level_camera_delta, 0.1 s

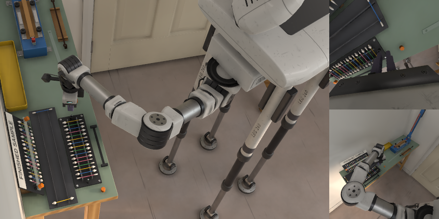R -97 1576 1012, 1 100 0, -2 0 100, 12. Camera 2441, 13 83 54, 99 -15 0

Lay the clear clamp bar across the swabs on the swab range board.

R487498551500538500513
